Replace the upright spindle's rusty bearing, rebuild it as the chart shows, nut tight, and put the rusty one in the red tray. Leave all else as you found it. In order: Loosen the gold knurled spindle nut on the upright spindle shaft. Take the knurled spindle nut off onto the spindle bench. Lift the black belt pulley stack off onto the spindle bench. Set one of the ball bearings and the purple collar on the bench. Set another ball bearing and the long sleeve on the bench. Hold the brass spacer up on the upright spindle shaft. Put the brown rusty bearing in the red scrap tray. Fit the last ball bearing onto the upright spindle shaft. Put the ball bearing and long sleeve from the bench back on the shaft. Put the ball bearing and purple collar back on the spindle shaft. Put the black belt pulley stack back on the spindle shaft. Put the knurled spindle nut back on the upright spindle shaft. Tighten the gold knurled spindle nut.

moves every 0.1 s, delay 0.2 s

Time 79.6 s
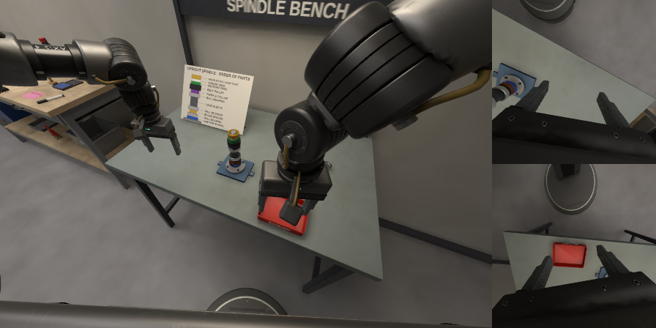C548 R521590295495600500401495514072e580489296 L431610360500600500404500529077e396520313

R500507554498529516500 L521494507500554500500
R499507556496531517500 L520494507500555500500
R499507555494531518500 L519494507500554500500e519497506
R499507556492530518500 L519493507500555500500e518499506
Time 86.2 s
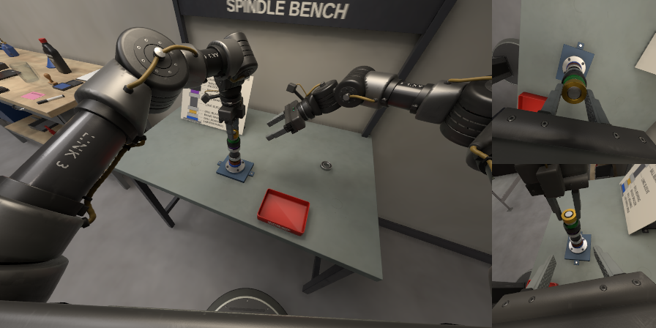C548 R521600376424564510513500599072e608543314 L489607380500600500523500597042e462530323

L499501501500440500500e503501500
L499501501500440500500e501501500
L499501501500440500500e501501500
L499501500500440500500e501501500
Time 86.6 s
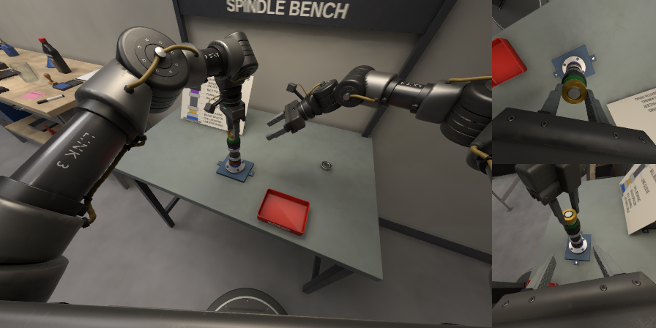C548 R521599376424564510513500599072e608542313 L489607380500600500442500581042e462531323

L499501500500444500500e501500500
L500501500500460500500
L500501500500480500510
L500501500500493500509
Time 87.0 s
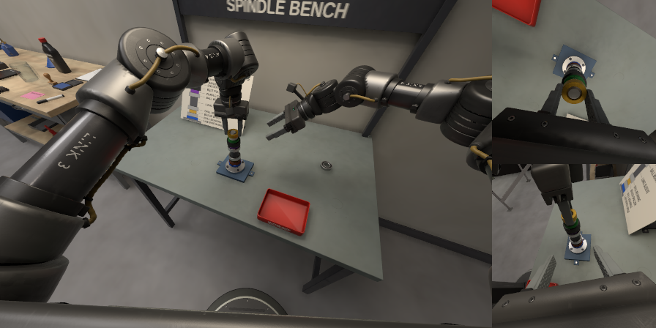C548 R521599376424564510513500599072e608542313 L489606380500600500401500511042e463531323

L500501500500503500500
L500500500500524500500
L500499500500546500500
L499499500500557500500
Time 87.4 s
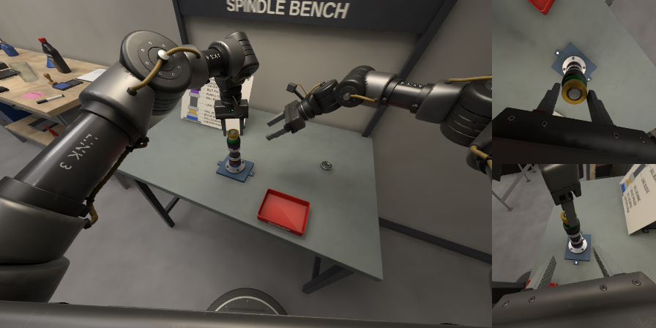C548 R521600376424564510513500599072e608542313 L489607380500600500400500494051e463532323

L499499499500559500500e496491499
L500499500500559500500
L501500500500560500500e500499500
L500500500500559500500e501501500
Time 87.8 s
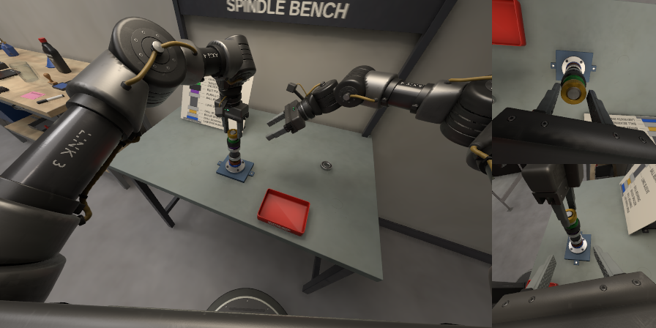C548 R521600376424564510513500599072e608542313 L489607380500600500429500570051e461527322

L500500500500559500500e500503501
L499500500500559500500
L499500499500559500500e500499500
L500500499500559500500e501501500
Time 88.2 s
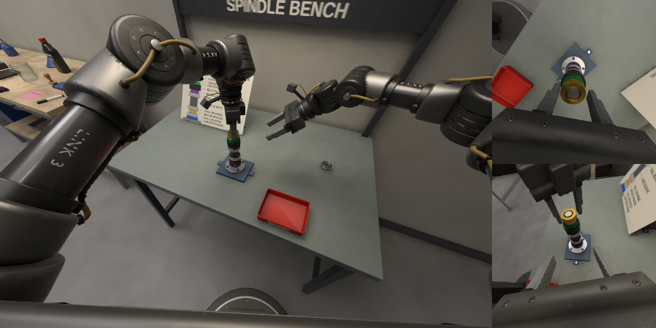C548 R521600376424564510513500599072e608542313 L489607380500600500506500600051e461527322

L501500500500559500500e502502500
L500500500500559500500e501500500
L500500500500559500500e500501500
L499500500500560500500e500500500
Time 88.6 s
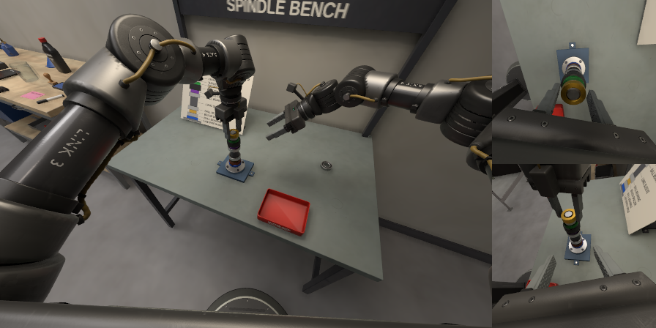C548 R521599376424564510513500599072e608542313 L489607380500600500572500569051e461527322

L500500500500559500500e500500500
L500500500500559500500e499499500
L500500500500559500500e499500500
L500500500500559500500e499500500
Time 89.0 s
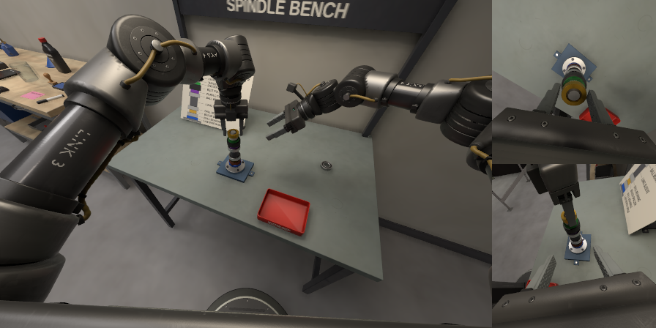C548 R521600376424564510513500599072e608542313 L489607380500600500598500481051e461527322

L500499500500559500500e500501500
L500499499500559500500e499499500
L500500499500559500500e499499500
L500500500500560500500e499500500
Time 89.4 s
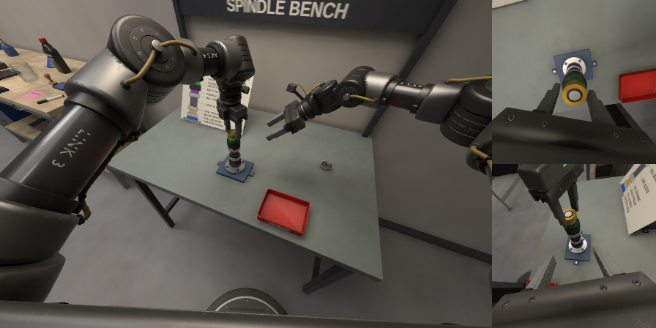C548 R521600376424564510513500599072e608543313 L489607380500600500559500419051e461527322

L500500500500560500500e500500500
L500500500500559500500
L499500500500555500482
L499499499500536500500
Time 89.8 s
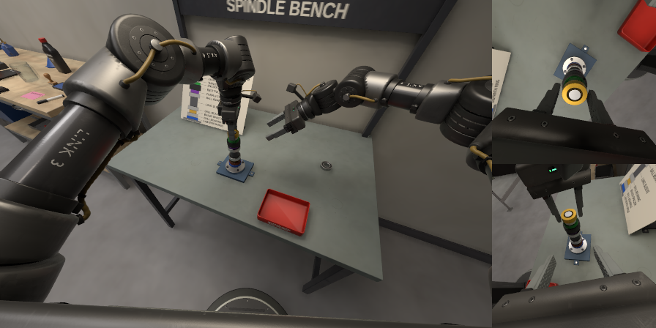C548 R521600376424564510513500599072e608543313 L489607380500600500478500402051e461527322

L500499499500515500500
hold
hold
hold
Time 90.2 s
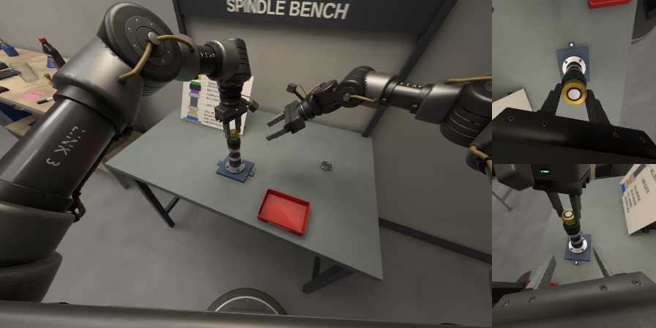C548 R521600376424564510513500599072e608543313 L489607380500600500431500427043e460523321

hold
L501499501500477500500
L501499501500453500500
L501499501500442500500e503517504
L501499501500441500500
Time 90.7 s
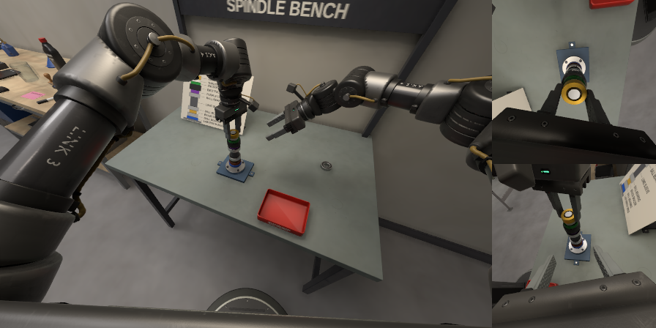C548 R521600376424564510513500599072e608543313 L489607380500600500440500420043e461524321

L501499501500441500500
L501499501500440500500e501507501
L501499501501440500500e499501500
L501499502501441500500e500500500
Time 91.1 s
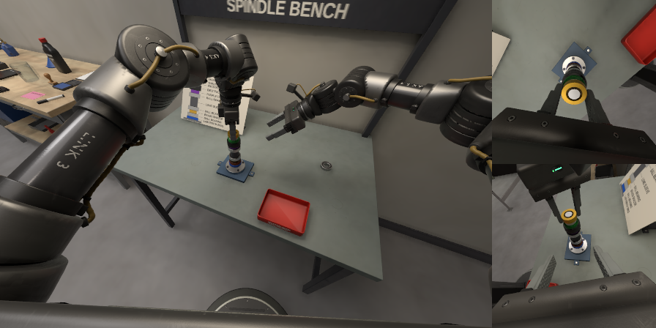C548 R521600376424564510513500599072e608543313 L489607380500600500528500404043e463531323

L501499502501441500500e500500500
L501499502501440500500e500499500
L500499502501440500500e500499500
L500499502501441500500e500499500
